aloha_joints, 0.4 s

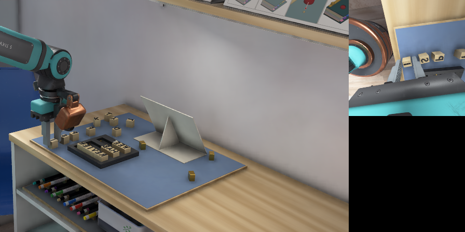R joints -7 -11 126 0 65 93, 504 55 814, 0 0 -100, 100 8 0, 29. Camera -392 -1174 1490, 70 61 -36, 68 -73 7
[-0.123, -0.194, 2.206, 0.003, 1.130, 1.617, 0.26]

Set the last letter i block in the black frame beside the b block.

[-0.123, -0.194, 2.209, 0.003, 1.128, 1.617, 0.00]
